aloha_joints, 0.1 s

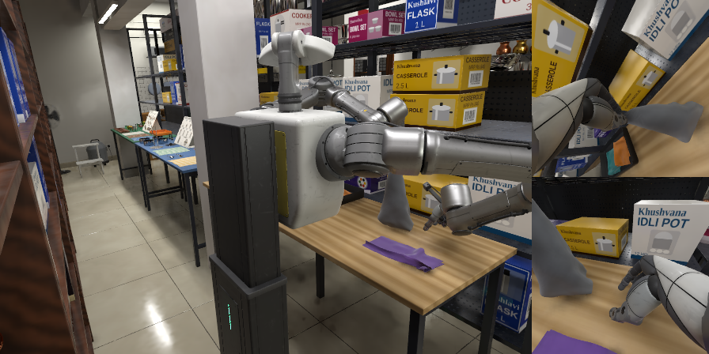R joints 67 65 -107 120 -9 -32 145, 560 -119 77, 0 57 -82, 100 0 0, 24, tips 14 23 134, 16 79 136, 7 47 80, -11 43 71. L joints 99 41 -89 125 64 -102 95, 582 67 278, 0 42 -91, -100 0 0, 0, tips 19 -52 133, 17 -66 135, 7 -49 67, -11 -47 60. Torso joints 732. Base. Camera -484 -735 597, 50 82 -28, 84 -54 -6
[1.735, 0.713, -1.560, 2.181, 1.111, -1.779, 1.661, 0.00, 0.019, -0.052, 0.133, 0.017, -0.066, 0.135, 0.007, -0.049, 0.067, -0.011, -0.047, 0.060, 1.163, 1.143, -1.864, 2.099, -0.152, -0.562, 2.538, 0.23, 0.014, 0.023, 0.134, 0.016, 0.079, 0.136, 0.007, 0.047, 0.080, -0.011, 0.043, 0.071, 0.732, 0.000, 0.000, 0.000]

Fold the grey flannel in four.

[1.735, 0.713, -1.560, 2.181, 1.111, -1.779, 1.661, 0.00, 0.021, -0.068, 0.126, 0.020, -0.050, 0.129, 0.007, -0.048, 0.068, -0.011, -0.046, 0.060, 1.163, 1.143, -1.864, 2.099, -0.152, -0.562, 2.538, 0.23, 0.014, 0.022, 0.134, 0.016, 0.079, 0.136, 0.007, 0.047, 0.079, -0.011, 0.043, 0.071, 0.732, 0.000, 0.000, 0.000]
